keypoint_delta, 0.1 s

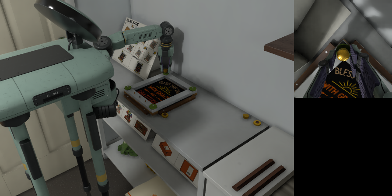R 75 779 1497, -3 100 3, 98 4 -21, 31. Base. Camera 848, -3 55 84, 100 5 0

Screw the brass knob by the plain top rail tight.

R499500500500501492502501511
